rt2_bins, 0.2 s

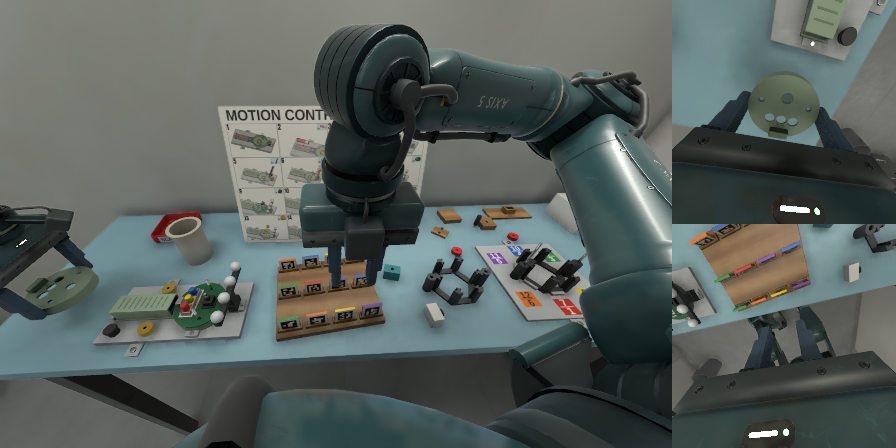R 274 -107 177, 0 0 -100, -28 -96 0, 33. L 490 353 70, 0 0 -100, -96 27 0, 89. Base. Head -19 40. Camera 110 -27 413, 72 -25 -64, -32 -95 0

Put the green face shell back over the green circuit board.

0 128 128 128 128 128 128 178 123 117 148 128 128 128 57 128 128 128 128 128
